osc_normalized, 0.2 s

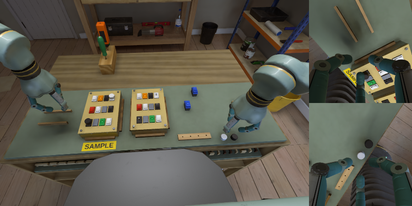R 339 -304 110, 0 1 -100, -100 3 0, 38, tips 0 -27 147, 23 13 146, -24 14 146. L 445 324 149, 0 0 -100, 100 -1 0, 37, tips 0 27 146, 23 -14 147, -23 -14 147. Base. Head -4 52. Camera 100 -5 578, 61 -4 -79, -7 -100 0

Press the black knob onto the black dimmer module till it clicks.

[-0.014, -0.092, -0.101, -0.011, -0.002, 0.015, 0.47, 0.000, 0.000, 0.000, 0.000, 0.000, 0.000, 0.000, 0.000, 0.000, -0.001, -0.002, 0.001, 0.000, 0.000, 0.000, 0.48, 0.000, 0.000, 0.000, 0.000, 0.000, 0.000, 0.000, 0.000, 0.000, 0.000, 0.000, 0.000, 0.000, 0.000]
